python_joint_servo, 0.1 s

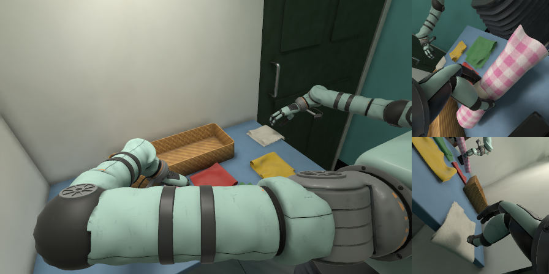R joints 56 46 -36 64 136 -65 -72, 637 -179 842, 34 37 -87, 7 91 41, 40, tips 12 13 105, 18 66 105, 3 66 105. L joints 69 94 -77 103 146 -70 -64, 426 368 856, 1 14 -99, 5 99 14, 39, tips 14 -9 104, 17 -60 106, 3 -61 106. Torso joints 196. Base. Camera -20 436 1370, 77 -31 -56, -42 -91 -8
right.servo_j([0.974, 0.799, -0.625, 1.118, 2.367, -1.138, -1.258])
right.gripper.move(0.040)
right.move_thumb(0.012, 0.013, 0.105)
right.move_index(0.018, 0.066, 0.105)
right.move_middle(0.003, 0.066, 0.105)
left.servo_j([1.199, 1.646, -1.337, 1.792, 2.553, -1.224, -1.114])
left.gripper.move(0.039)
left.move_thumb(0.014, -0.009, 0.104)
left.move_index(0.017, -0.060, 0.106)
left.move_middle(0.003, -0.061, 0.106)
torso.move(0.196)
base.move(0.000, 0.000, 0.000)

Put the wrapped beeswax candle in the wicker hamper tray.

right.servo_j([0.973, 0.800, -0.625, 1.120, 2.367, -1.138, -1.258])
right.move_middle(0.003, 0.065, 0.105)
left.servo_j([1.203, 1.662, -1.331, 1.809, 2.543, -1.216, -1.110])
left.gripper.move(0.024)
left.move_thumb(0.015, -0.035, 0.099)
left.move_index(0.017, -0.044, 0.101)
left.move_middle(0.004, -0.052, 0.103)
